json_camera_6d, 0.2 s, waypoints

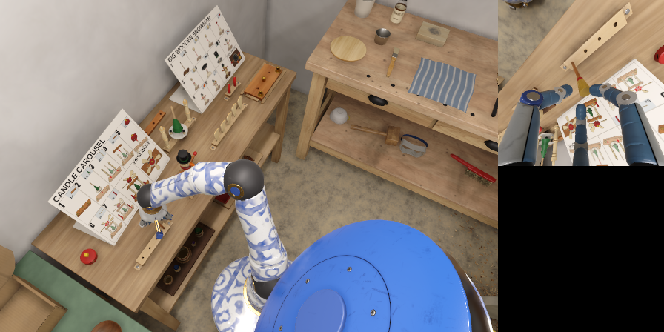R -330 175 1218, -20 35 92, -96 -25 -11, 31, tips 0 -24 146, 20 12 147, -21 12 147. Base. Camera 1281, 0 -51 -86
{"arm": {"position": [-0.330, 0.175, 1.218], "rotation": [-0.191, 0.902, -0.386, -0.961, -0.252, -0.113], "gripper": 0.031, "thumb": [0.000, -0.024, 0.146], "index": [0.020, 0.012, 0.147], "middle": [-0.021, 0.012, 0.147]}, "base": [0.000, 0.000, 0.000]}

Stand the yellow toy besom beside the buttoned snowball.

{"arm": {"position": [-0.339, 0.181, 1.230], "rotation": [-0.191, 0.903, -0.385, -0.961, -0.252, -0.115], "gripper": 0.031, "thumb": [0.000, -0.024, 0.146], "index": [0.020, 0.012, 0.147], "middle": [-0.021, 0.012, 0.147]}, "base": [0.000, 0.000, 0.000]}
